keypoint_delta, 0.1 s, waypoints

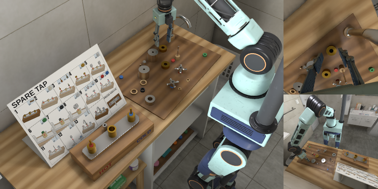R 97 1055 1243, 0 100 -1, 87 1 50, 57. Base. Camera 1126, -1 76 65, 100 1 0

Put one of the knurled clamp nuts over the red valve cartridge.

R500504499499501502499500502 B500501500
